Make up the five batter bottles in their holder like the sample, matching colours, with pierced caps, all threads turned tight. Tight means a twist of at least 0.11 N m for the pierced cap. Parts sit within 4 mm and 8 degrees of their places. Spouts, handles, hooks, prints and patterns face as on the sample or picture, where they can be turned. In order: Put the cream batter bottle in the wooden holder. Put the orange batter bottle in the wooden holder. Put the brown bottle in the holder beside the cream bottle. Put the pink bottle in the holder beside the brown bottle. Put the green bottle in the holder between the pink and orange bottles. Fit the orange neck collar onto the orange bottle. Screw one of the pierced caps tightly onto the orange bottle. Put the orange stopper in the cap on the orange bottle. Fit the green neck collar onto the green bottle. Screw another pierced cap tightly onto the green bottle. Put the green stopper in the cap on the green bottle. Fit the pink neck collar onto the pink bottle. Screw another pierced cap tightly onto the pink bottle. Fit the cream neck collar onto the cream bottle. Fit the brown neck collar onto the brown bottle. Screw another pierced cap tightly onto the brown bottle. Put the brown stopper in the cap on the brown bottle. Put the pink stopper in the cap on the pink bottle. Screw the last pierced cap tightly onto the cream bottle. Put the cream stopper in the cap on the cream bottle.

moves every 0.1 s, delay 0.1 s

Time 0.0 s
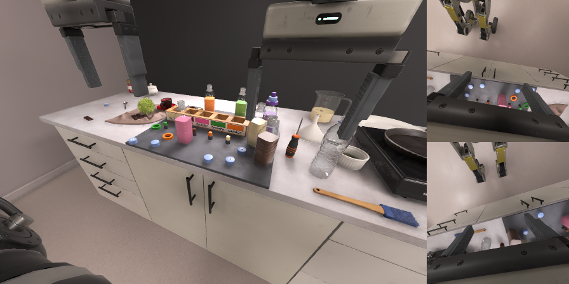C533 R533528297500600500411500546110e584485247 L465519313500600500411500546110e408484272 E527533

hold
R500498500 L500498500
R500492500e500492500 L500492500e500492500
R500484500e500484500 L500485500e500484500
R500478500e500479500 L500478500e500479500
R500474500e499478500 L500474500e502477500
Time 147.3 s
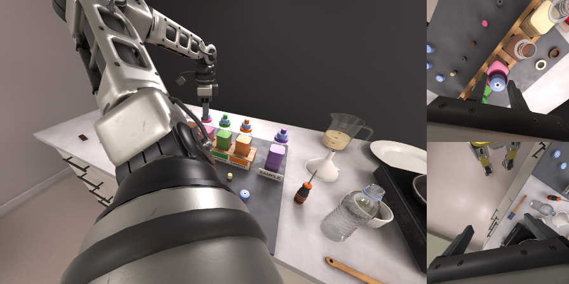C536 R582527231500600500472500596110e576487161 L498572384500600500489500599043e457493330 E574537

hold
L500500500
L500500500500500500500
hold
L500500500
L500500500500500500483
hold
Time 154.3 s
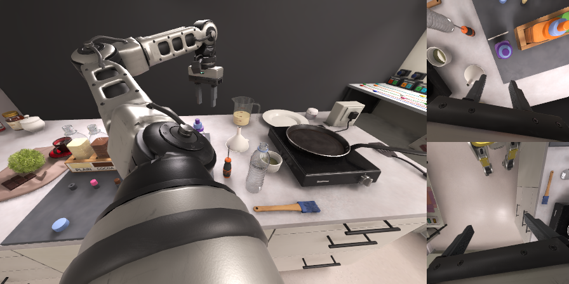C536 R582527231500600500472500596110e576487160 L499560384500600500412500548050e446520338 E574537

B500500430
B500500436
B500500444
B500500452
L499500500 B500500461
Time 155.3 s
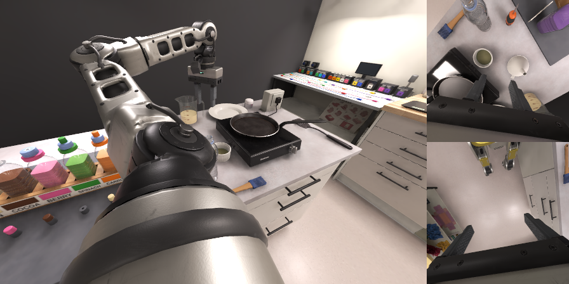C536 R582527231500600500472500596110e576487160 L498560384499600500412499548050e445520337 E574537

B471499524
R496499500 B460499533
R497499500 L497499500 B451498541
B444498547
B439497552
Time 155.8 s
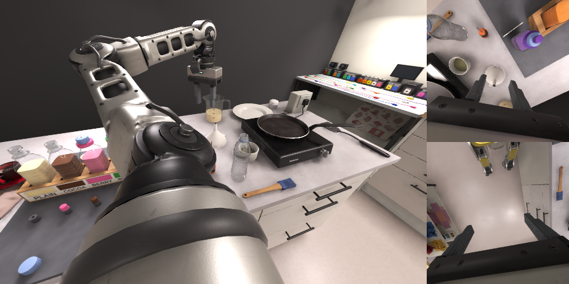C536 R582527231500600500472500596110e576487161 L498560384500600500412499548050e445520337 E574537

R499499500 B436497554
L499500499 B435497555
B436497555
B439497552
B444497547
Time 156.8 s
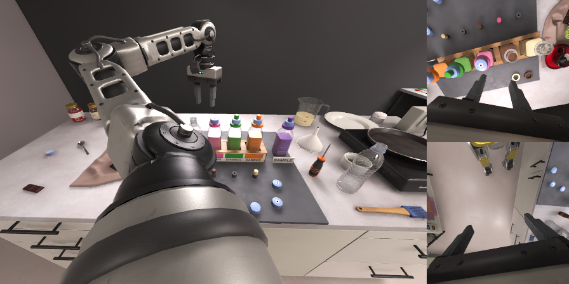C536 R582527231500600500472500596110e577487161 L498559384500600501412500548050e446520337 E574537

hold
hold
hold
hold
hold
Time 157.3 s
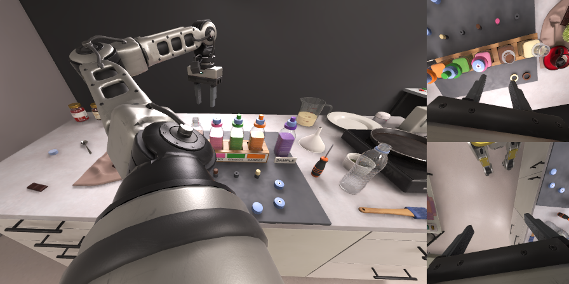C536 R582527231500600500472500596110e577487161 L498560384500600500412500548050e446520337 E574537

hold
hold
hold
L498499503500498500510
L496500508500494500500
L493510515500490500500
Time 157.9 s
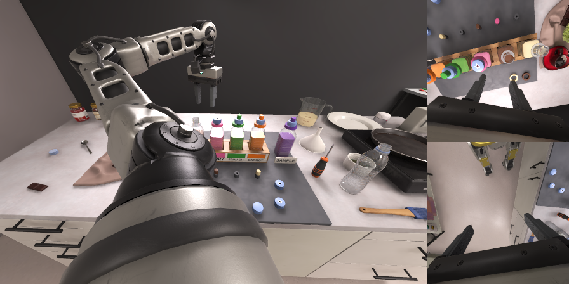C536 R582527231500600500472500596110e576487161 L497559385500600500411500546060e446520337 E574537

L490521520500486500500
L489529523500484500500
L489532523500483500500
L489533523500482500500
L489534522501482500500
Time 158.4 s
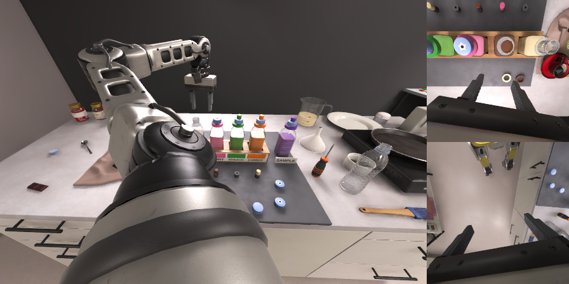C536 R582527231500600500472500596110e576487161 L492572396500600500402500520060e448522340 E574537

L490534522501482500500
L490534521500482500500
L490535520500483500500
L490535519501483501500
L491536518501482501500
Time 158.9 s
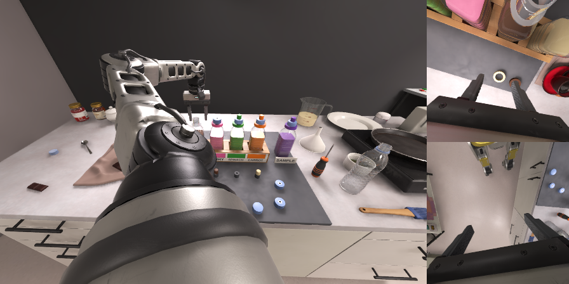C536 R582527231500600500472500596110e576487161 L487591408500600500401500486060e454526345 E574537

L493536517500483500500
L494532513500485500500
L496527508501488500500
L498518503501492500500
L499509501500496500500
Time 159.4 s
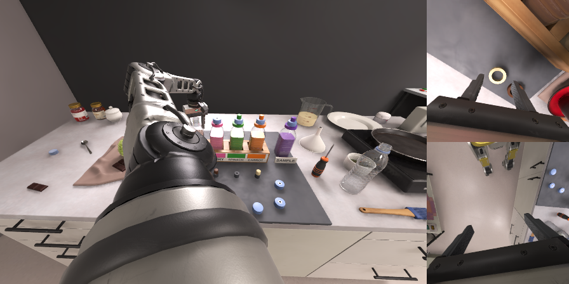C536 R582527231500600500472500596110e576487161 L483609414499600500408499460060e462531349 E574537

L500504500500498500500
hold
L500500500
hold
hold
hold
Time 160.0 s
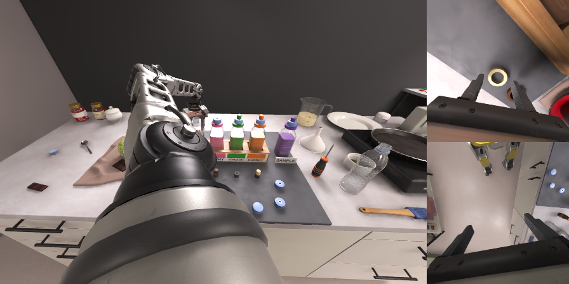C536 R582527231500600500472500596110e576487161 L483610415499600500410500457060e462532350 E574537

L500506500
L500512501
L500514501
L500512500
L500508500
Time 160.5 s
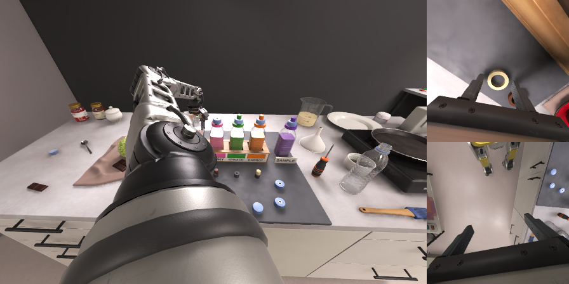C536 R582527231500600500472500596110e576487161 L483615415500600500410500457060e464533351 E574537

L499503500
hold
hold
L500499500500500500460
L500500500500500500460
L500500500500500500460
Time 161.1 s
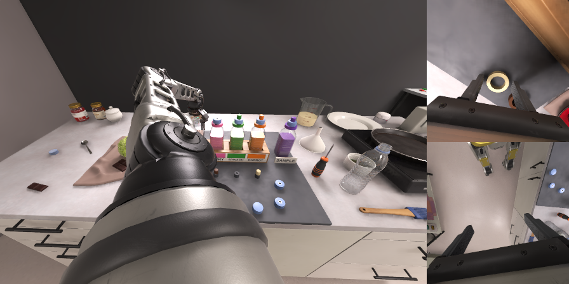C536 R582527231500600500472500596110e576487161 L483616415500600500410500457044e465534351 E574537

L500500500500500500490
L500496500500500500490
L500489500500500500490
L499478498500499500500e489496496
L499465496500498500500
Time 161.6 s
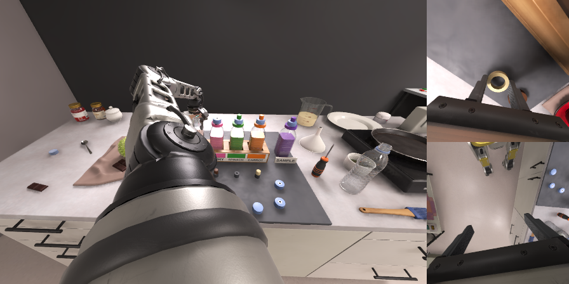C536 R582527231500600500472500596110e576487161 L483611415499600500410500457044e462532350 E574537

L497457492500497500500
L494453487500496500500
L493453482499496500500
L491454478499497500500
L489457475500497500500e475484479
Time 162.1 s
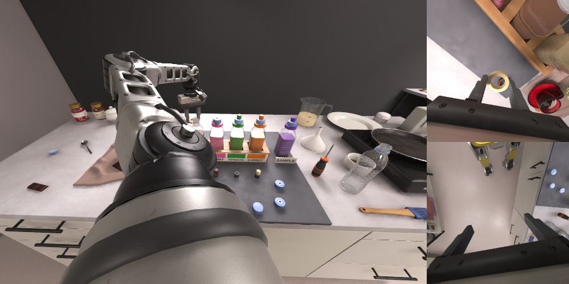C536 R582527231500600500472500596110e576487161 L480586407499600500413499451044e450523342 E574537

L488460471500497500500
L488462468499497499500
L486464466499497500500
L485467465499496500500
L485470463499496500500
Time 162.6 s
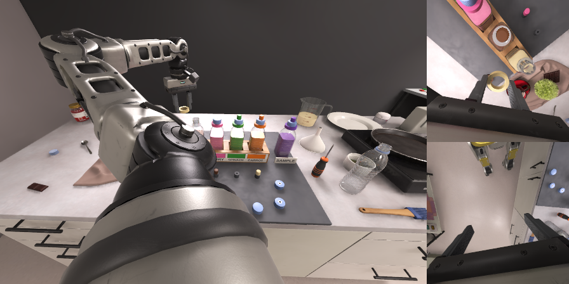C536 R582527231500600500472500596110e577487161 L473566390499600501416500446044e437514327 E574537

L487482465499497499500
L489499472499498499500
L493510483499498500500
L497511493
L499508498
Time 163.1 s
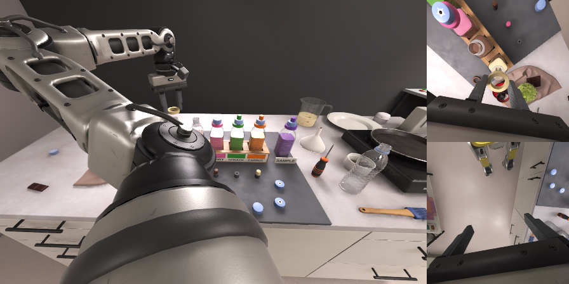C536 R582527231500600500472500596110e577487161 L468565377499600500418499442044e430513316 E574537

hold
hold
hold
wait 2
L500505502
L499510503
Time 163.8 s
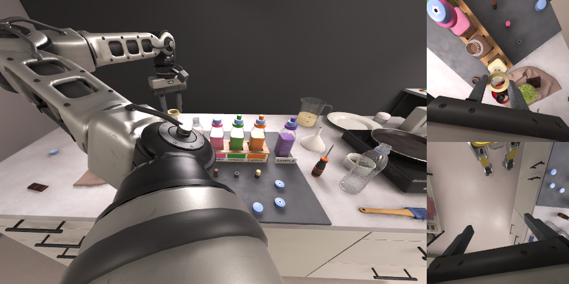C536 R582527231500600500472500596110e576488161 L467566378499600500418499442044e430513316 E574537

L499513503
L500515501e498508501
L501516500
L500515500
L500513500
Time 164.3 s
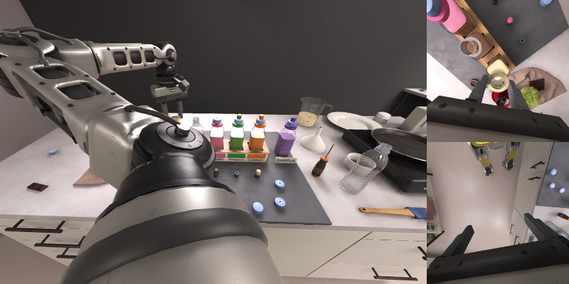C536 R582527231500600500472500596110e576487161 L467574378499600500418499442044e430516317 E574537

L500510500
L500506500
hold
hold
hold
L500502500500500500517
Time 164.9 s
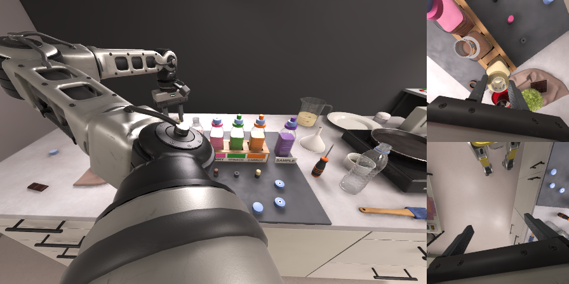C536 R582527231500600500472500596110e576487161 L467576378500600500418500442044e430517317 E574537

hold
hold
hold
L500495500500499500500
L500487501500498500500
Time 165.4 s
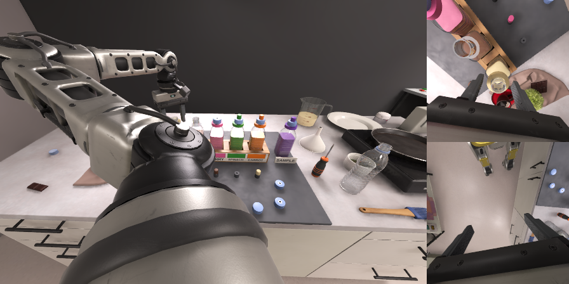C536 R582527231500600500472500596110e576487161 L467577378500600500418500442061e430517317 E574537

L499481509500495500500
L499479522500491500500
L500488536500488500500
L500504546500487500500
L499518549500487500500
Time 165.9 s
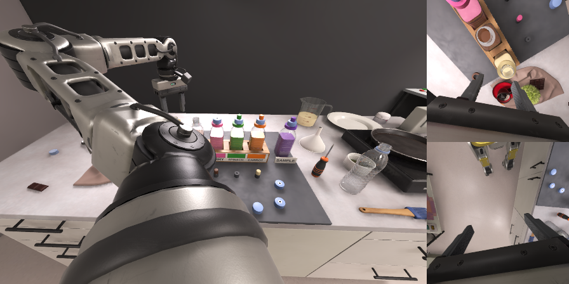C536 R582527231500600500472500596110e576487161 L467569390500600500428500431061e437515327 E574537

L498527548500486500500
L499534543501486501500
L499541536501486501500
L499547528501486501500
L499551520501486500500
